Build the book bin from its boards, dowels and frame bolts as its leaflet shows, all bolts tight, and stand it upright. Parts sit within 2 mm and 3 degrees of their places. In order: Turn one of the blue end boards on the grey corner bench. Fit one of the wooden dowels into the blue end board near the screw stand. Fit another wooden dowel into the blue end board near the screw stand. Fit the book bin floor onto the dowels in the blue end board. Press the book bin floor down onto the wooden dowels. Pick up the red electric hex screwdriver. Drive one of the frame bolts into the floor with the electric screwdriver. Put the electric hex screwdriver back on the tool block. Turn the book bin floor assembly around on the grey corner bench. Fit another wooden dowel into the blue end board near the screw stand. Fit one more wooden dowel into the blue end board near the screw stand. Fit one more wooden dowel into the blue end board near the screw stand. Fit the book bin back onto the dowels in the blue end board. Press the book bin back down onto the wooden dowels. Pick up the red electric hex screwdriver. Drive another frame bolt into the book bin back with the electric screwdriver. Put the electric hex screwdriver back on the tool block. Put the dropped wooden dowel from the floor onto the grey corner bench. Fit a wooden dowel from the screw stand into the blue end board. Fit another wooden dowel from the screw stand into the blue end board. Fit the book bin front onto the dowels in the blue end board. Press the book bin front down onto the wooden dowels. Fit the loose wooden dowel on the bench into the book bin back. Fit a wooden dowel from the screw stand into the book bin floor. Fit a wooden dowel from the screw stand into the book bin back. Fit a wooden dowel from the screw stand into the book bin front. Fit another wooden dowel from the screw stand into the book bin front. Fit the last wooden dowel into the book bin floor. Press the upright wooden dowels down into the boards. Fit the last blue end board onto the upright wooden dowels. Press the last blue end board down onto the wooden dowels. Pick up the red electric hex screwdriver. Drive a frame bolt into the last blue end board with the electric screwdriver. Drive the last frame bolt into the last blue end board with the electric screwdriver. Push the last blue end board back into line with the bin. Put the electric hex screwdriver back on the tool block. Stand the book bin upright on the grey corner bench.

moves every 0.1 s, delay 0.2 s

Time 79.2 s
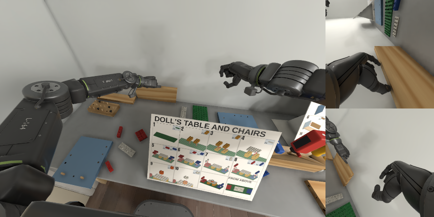C547 R561568353481587546466450580011t515523590i514556592m505537562r492534556l482533550e625538256 L487609402513561578401504513034t514493605i518422605m505471564r492472557l483471551e420559312

L503500509t507501499i497500500
L501501503t503501499
Lt499502499
Lt496505500
Lt494508500i501500500
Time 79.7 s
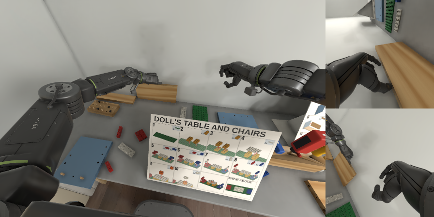C547 R561568352481587546466450580011t515523590i514556592m505537562r492534556l482533550e625538255 L488608407513561578401504513034t517493604i517423605m505471564r492472557l483471551e426562314

Lt493511499
Lt496506500
Lt500501500
L499498497t502497501
Lt503496501
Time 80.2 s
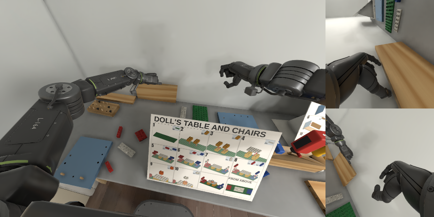C547 R561568352481587546466450580011t515523590i514556592m505537562r492534556l482533550e625538255 L488608407513561578401505513044t510503604i518423605m505471564r492472557l483471551e426562314

hold
Lt501498500
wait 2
L499494497
L498487493
L495477484
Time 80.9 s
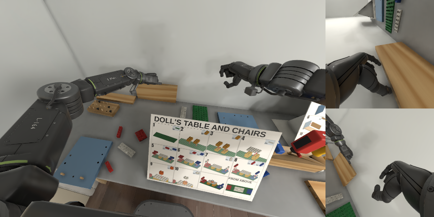C547 R561568352481587546466450580011t515523590i514556592m505537562r492534556l482533550e625538255 L488608407513561578401505513040t513499604i518423605m505471564r492472557l483471551e426562314

L491472473
L479476465
L467485461
L458493461
L454497461
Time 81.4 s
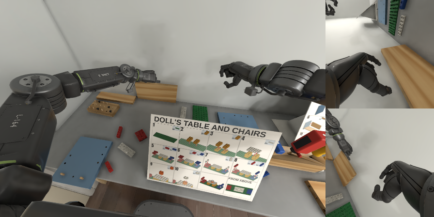C547 R561568352481587546466450580011t515523590i514556592m505537562r492534556l482533550e625538255 L485600399513561578401505513040t513499604i518423605m505471564r492472557l483471551e416552310

L452499461
L451500461
L451500461
L454499463
L468499474
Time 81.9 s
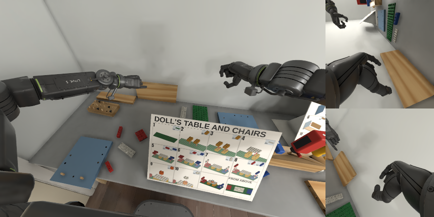C547 R561568352481587546466450580011t515523590i514556592m505537562r492534556l482533550e625538255 L466598383513561578401505513040t513499604i518423605m505471564r492472557l483471551e396548296

L484500486
hold
hold
hold
hold
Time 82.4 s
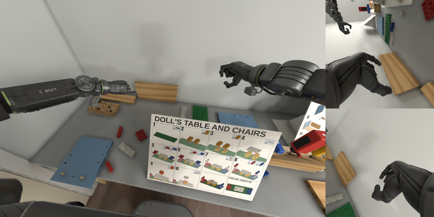C547 R561568353481587546466450580011t515523590i514556592m505537562r492534556l482533550e625538255 L454598373513561578401505513040t513499604i518423605m505471564r492472557l483471551e386549284

Lt500501500i500498500m500499503r500501501
Lt500505500i500494500m499495517r500501510l501501504
Lt500509500i500492500m499473536r499490532l500497523
Lt500510499i500493499m499448537r497456545l496475539
Li500494499m499452524r498438534l492450533
